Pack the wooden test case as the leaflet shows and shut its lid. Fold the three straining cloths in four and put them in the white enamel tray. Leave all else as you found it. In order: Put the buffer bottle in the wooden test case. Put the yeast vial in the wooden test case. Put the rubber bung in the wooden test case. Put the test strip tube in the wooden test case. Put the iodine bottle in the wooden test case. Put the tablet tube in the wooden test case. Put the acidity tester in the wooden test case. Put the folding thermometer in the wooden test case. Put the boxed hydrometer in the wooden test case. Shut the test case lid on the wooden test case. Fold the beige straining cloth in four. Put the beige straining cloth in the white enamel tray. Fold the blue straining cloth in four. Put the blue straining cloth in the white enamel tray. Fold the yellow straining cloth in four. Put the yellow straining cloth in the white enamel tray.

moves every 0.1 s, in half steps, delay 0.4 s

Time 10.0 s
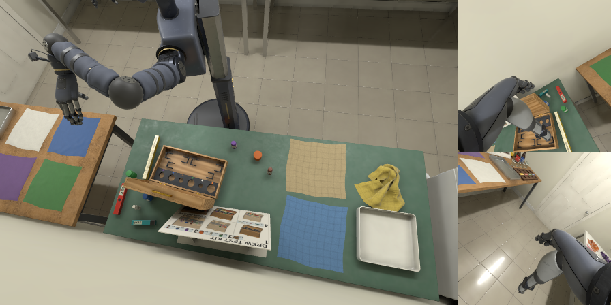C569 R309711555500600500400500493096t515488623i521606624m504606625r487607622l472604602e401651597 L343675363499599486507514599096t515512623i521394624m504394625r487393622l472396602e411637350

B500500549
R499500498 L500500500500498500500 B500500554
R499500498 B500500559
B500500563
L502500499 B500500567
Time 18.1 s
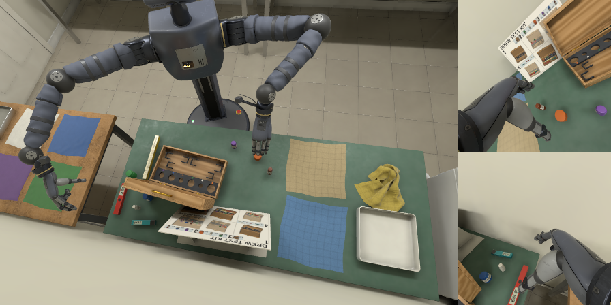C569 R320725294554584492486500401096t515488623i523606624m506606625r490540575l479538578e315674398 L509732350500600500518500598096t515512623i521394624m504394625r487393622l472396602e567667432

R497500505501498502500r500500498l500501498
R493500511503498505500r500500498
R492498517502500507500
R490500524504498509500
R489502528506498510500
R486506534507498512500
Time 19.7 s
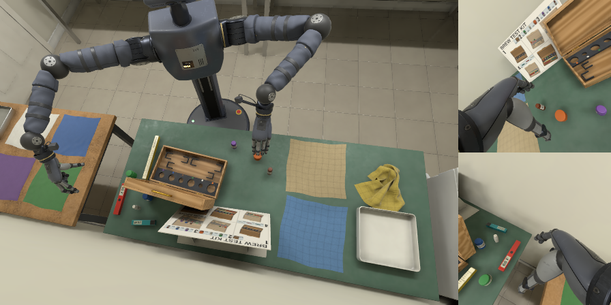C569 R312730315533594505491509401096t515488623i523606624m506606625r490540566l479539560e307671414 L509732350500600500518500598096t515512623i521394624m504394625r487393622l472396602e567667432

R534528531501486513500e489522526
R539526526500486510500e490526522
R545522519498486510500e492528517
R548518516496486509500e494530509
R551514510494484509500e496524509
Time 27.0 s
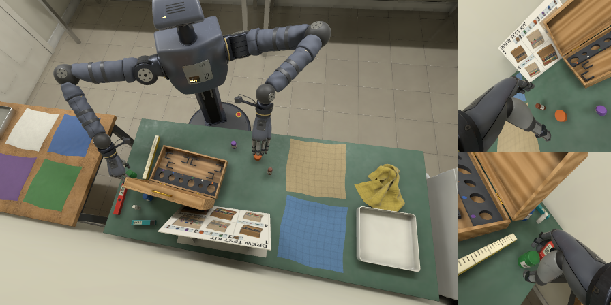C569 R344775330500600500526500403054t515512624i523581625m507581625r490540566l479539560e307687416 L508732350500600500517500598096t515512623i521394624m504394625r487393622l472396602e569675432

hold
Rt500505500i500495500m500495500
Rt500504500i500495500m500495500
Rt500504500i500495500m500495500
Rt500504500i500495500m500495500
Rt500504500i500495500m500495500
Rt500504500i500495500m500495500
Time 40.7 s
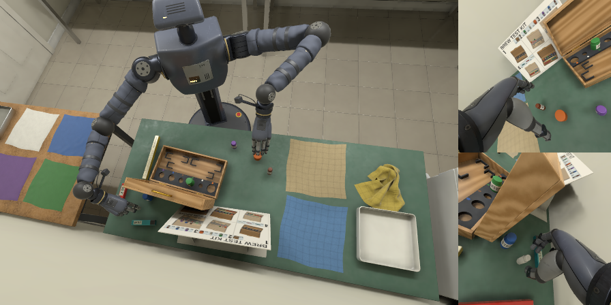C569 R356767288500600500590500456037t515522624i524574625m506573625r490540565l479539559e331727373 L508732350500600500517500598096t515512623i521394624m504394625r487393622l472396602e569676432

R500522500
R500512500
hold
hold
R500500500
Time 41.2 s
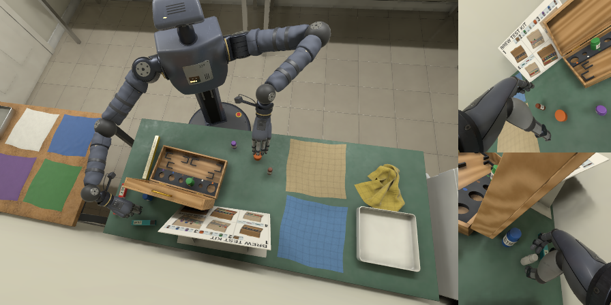C569 R358776287500600500590500456038t515521624i524573625m506573625r490540566l479539559e332730373 L508732350500600500517500598096t515512623i521394624m504394625r487393622l472396602e569676432

hold
Rt500504500i500496500m500496500
hold
Rt500504500i500496500m500496500
Rt500503500i500496500m500496500
Rt500503500i500496500m500496500
Rt500503500i500496500m500496500
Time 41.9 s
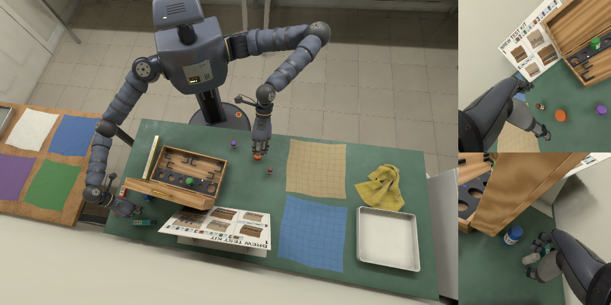C569 R358778287500600500590500456034t515522624i524571625m506571625r490540566l479539559e333731373 L508732350500600500517500598096t515512623i521394624m504394625r487393622l472396602e569676432

Rt500503500i500496500m500496500
Rt500503500i500496500m500496500
Rt500503500i500495500m500496500
Rt500503500i500495500m500496500
Rt500503500i500495500m500496500
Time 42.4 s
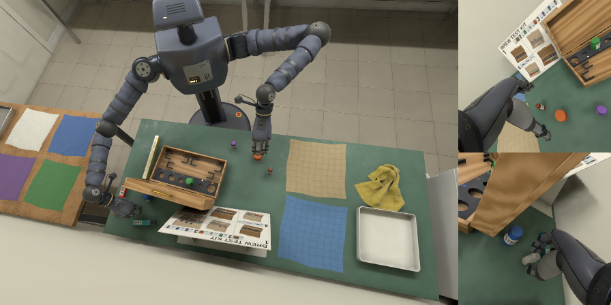C569 R358778287500600500590500456023t515527624i524565625m506565625r490540566l479539559e333731373 L508732350500600500517500598096t515512623i521394624m504394625r487393622l472396602e569676432

Rt500499500i499500500m500495500
Rt500502500i500498500m500499500
Rt500508498i499496499m500499499r500500499l500501499
Rt501512497i499494498m500498498r500500497l500500497
Rm500497498l501500497
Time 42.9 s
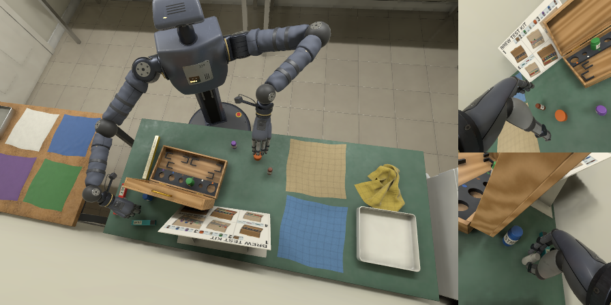C569 R358778287500600500590500456015t515529624i524559626m506559625r490540566l479539559e333731373 L508732350500600500517500598096t515512623i521394624m504394625r487393622l472396602e569676432

Rt501511497i499494498m500495498r500500497l501501497
Ri499493498r500500497l501501497
Rr500500497
Rt501511497m499495498r500500497l500500498
Rt501512497r500500497l500500498
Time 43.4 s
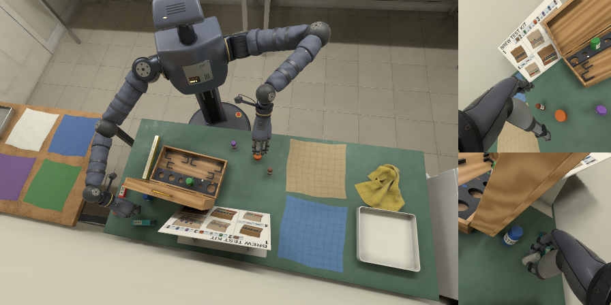C569 R358778287500600500590500456013t515531624i524559626m507559625r490540563l479539556e333731373 L508732350500600500517500598096t515512623i521394624m504394625r487393622l472396602e569676432

hold
Rr499501498l500501498
Rt502513497m500495498
Ri499492497r500501499e494486499
Rt502513496m500494498r500501499l500501499
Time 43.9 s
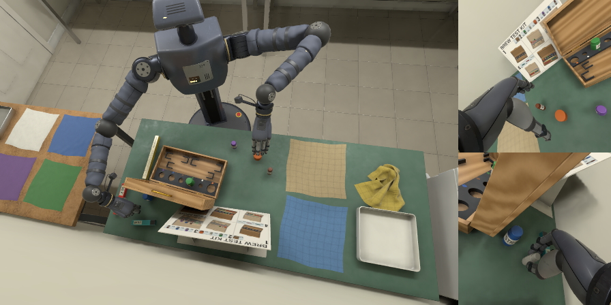C569 R358778287500600500590500456013t515531624i524559626m506558625r491540559l479540553e333731373 L508732350500600500517500598096t515512623i521394624m504394625r487393622l472396602e569676432

Re492480500
Rt501514496r500501499e490476500
R500492500r500501499
R500474502r500502499
R496454501e491478502
R491434504500498498500e489470502
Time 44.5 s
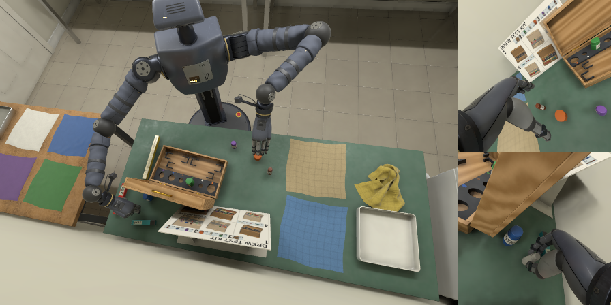C569 R358778287500600500590500456012t515531624i524558625m506558625r490542557l478542551e331727373 L508732350500600500517500598096t515512623i521394624m504394625r487393622l472396602e569676432

R481430512e484470508
R463442524
R449456533
R442466542
R445472548500502500500t502515495i498492497m500494497
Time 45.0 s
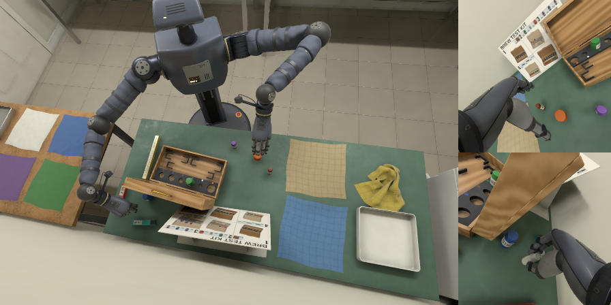C569 R357769287500600500590500456012t515531624i525558625m506558625r490543556l478542550e329721373 L508733350500600500517500598096t515512623i521394624m504394625r487393622l472396602e569676432

R455476557500506500500
R469480567500508500500
R482484574500510500500
R493488579502512500500
R508488576502514499500
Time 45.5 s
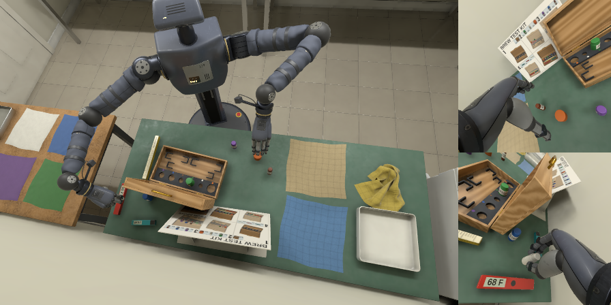C569 R343756297500600500590499456012t515531624i525558625m506558625r490544556l478542550e320716382 L508732350500600500517500598096t515512623i521394624m504394625r487393622l472396602e569676432

R522490569500516498500
R535492560500524500500
R547494553500530500500
R561496546500532498500
R571496540500532498500
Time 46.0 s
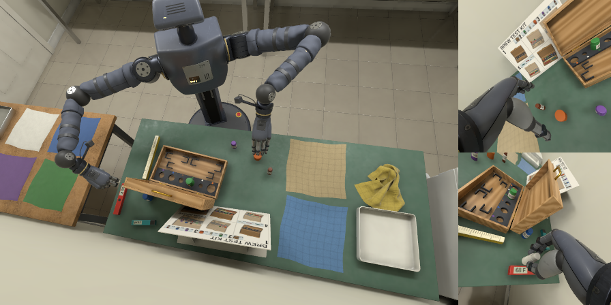C569 R340752317500600500584500446012t516531624i524558625m507558625r490544556l478542550e307705405 L508732350500600500517500598096t515512623i521394624m504394625r487393622l472396602e569676432

R575496537500532500500
R577496531502532499500e499496504
R577498523502532499500
R577500513500528498500
R576502500500522500500
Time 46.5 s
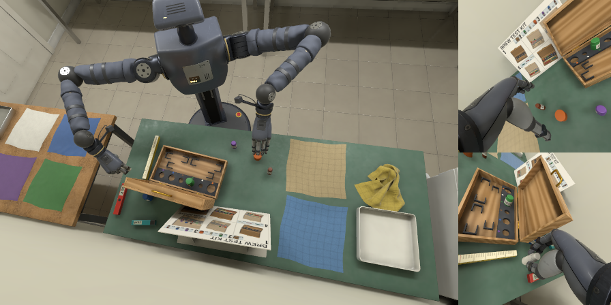C569 R354751331500600500567500426012t516531624i524558625m507558625r490544556l478542550e305693420 L508732350500600500517500598096t515512623i521394624m504394625r487393622l472396602e569676432

R577500490500518500500
R577502480500516500500
R578502474500514500500
R579502472500514500500
R579502470500514500500
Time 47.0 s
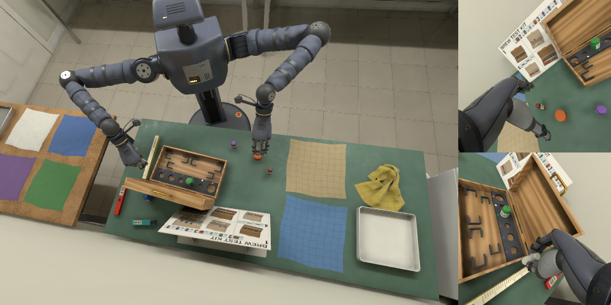C569 R375750336500600500545500411012t516531624i524558625m507558625r490544556l478542550e306698413 L508732350500600500517500598096t515512623i521394624m504394625r487393622l472396602e569676432

R581504471500514500500t503514496
R581504472500514500500e576544416
R579502472500514500500
R579502472500514500500e579520431
R579504472500514500500e583514438
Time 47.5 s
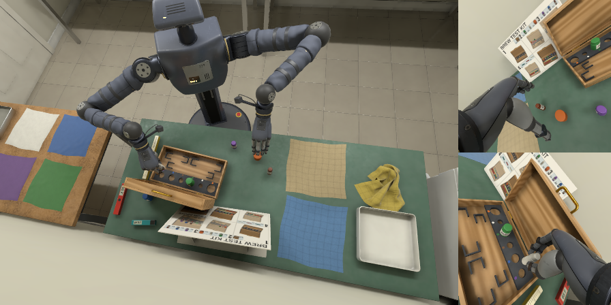C569 R397751329500600500532500405012t516531624i524558625m507558625r490544556l478542550e317720387 L508732350500600500517500598096t515512623i521394624m504394625r487393622l472396602e569676432

R577504471498514500500
R575510473498514500500
R566518475500512500500
R550534479500508500500
R535550484
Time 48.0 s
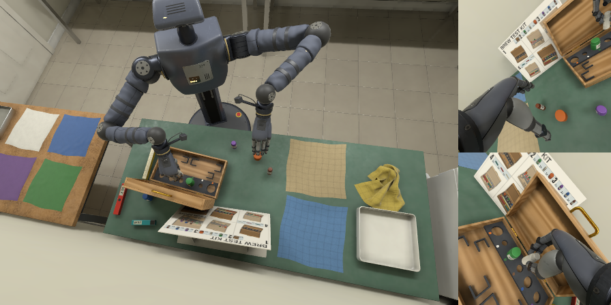C569 R419752321501600501518501402012t517531624i524559625m507558625r490544556l478542550e340728366 L508732350500600500517500598096t515512623i521394624m504394625r487393622l472396602e569676432

R519558488498502500500t500514496
R508556492
R503546495
R503532497
hold
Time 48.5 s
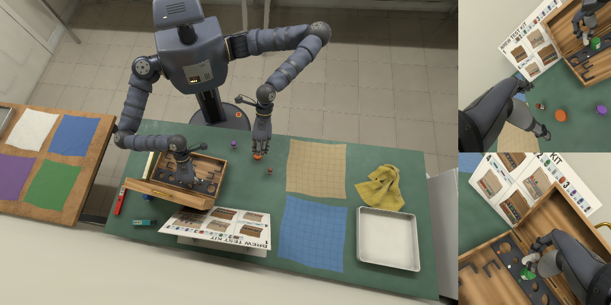C569 R435759315500600501509501400012t517531624i524559625m507558625r490544556l478542550e357734359 L509733350500600500517500598096t515512623i521394624m504394625r487393622l472396602e569676432

R500502500
hold
hold
hold
R500502500e497494497
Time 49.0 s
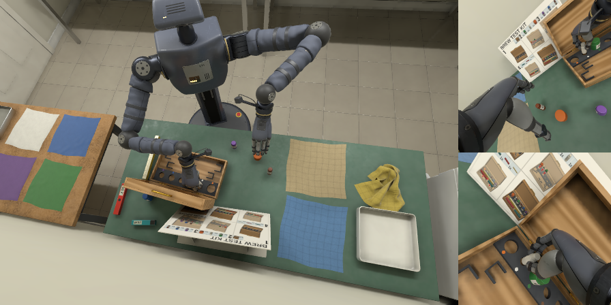C569 R437770313500600500509500400012t516531624i524558625m507558625r490544556l478542550e358739361 L509732350500600500517500598096t515512623i521394624m504394625r487393622l472396602e569676432

R500506500500500502500
R500506500498500501500
R500506502
R500508502
R500506500
R500506500
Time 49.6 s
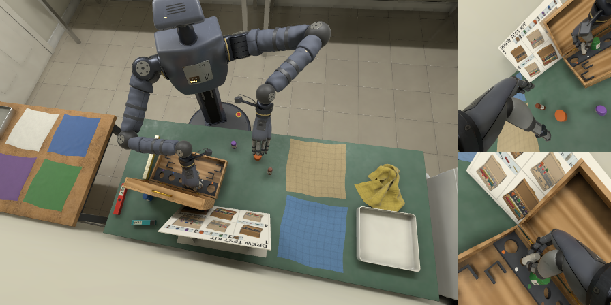C569 R437771313500600499509499400012t516531624i524558625m507558625r490544556l478542550e358738360 L508733350500600500517500598096t515512623i521394624m504394625r487393622l472396602e569676432

R500506500
R500506500
R500506500
R500506500
R500506500
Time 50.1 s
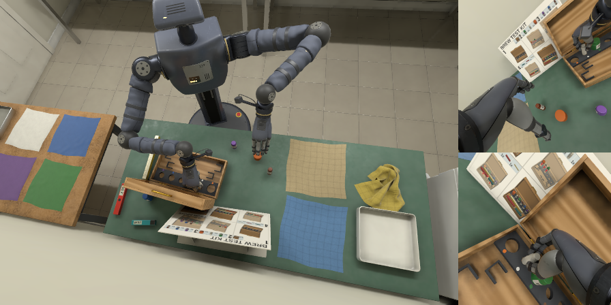C569 R437773313500600499509499400012t516531624i524558625m507558625r490544556l478542550e357739361 L509732350500600500517500598096t515512623i521394624m504394625r487393622l472396602e569676432

R500506500
R500506502
R500506502
R500506500
hold
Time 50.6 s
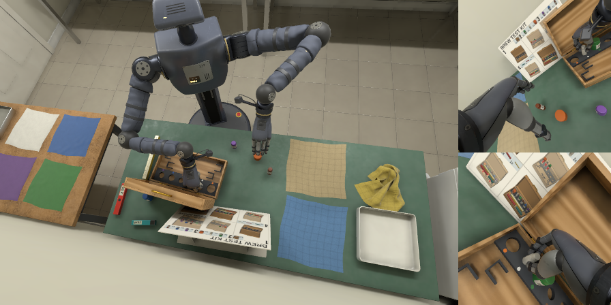C569 R437775313500600499509499400012t516531624i524558625m507558625r490544556l478542550e357740361 L509732350500600500517500598096t515512623i521394624m504394625r487393622l472396602e569676432

hold
Rt501513496m500495498
Rt500505499i499497499m500498499
Rt500499500i500501500m500501500
Rt500498500i500502500m500502500
Rt500497500i500503500m500503500
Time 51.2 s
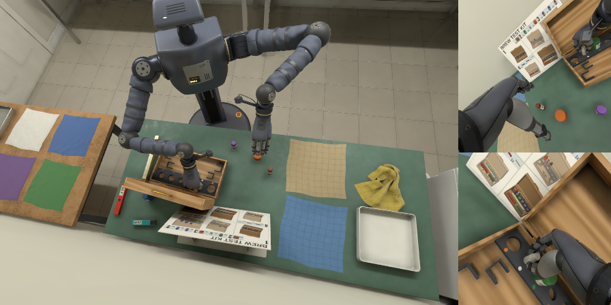C569 R437776313500600499509499400012t516531624i524558625m507558625r490544556l478542550e357740361 L509732350500600500517500598096t515512623i521394624m504394625r487393622l472396602e569676432

Rt500496500i500504500m500504500
Rt500495500i500508500m500508500r500498504l500498502
Rt499498500r500499503l500498505
Ri499504500r500498507l500499504
Rr500499504l501499506
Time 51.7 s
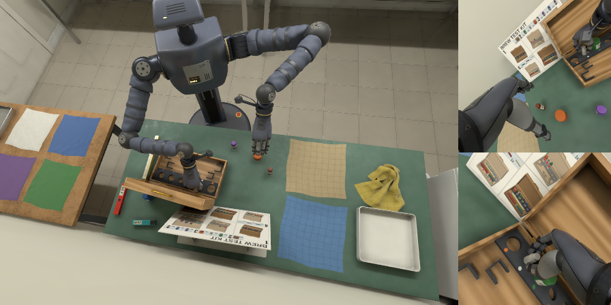C569 R437776313500600499509499400018t516528624i524561625m507561625r490544556l478542550e357740361 L509732350500600500517500598096t515512623i521394624m504394625r487393622l472396602e569676432

Rr499500504
Rr500500502
Rr500500502l500500502
hold
Rr500499501
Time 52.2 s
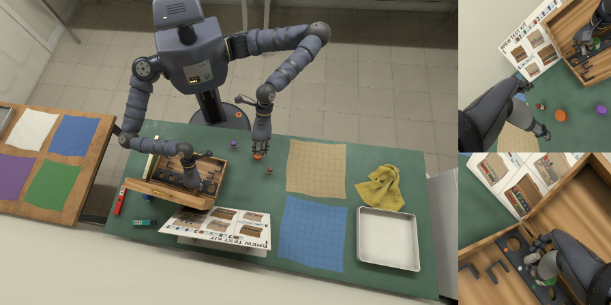C569 R437776313500600499509499400029t515525624i524569625m507568625r490541562l479539557e357740361 L509732350500600500517500598096t515512623i521394624m504394625r487393622l472396602e569676432

Rr500499501
R500484502
R500462502500498500500
R500438502502498500500
R499422504502498500500
R487428511502494500500
R467444517502492500500e465468502
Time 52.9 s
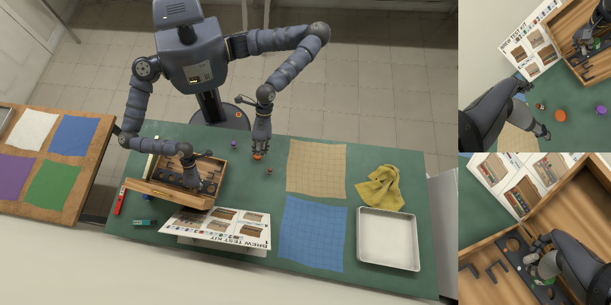C569 R437773313500600499509499400029t515525624i524569625m507568625r490540566l479539560e357740361 L508733350500600500517500598096t515512623i521394624m504394625r487393622l472396602e569676432

R443464521500488498500
R425482527500486498500
R418490531502486499500
R416492531502486499500
R416494531500486498500
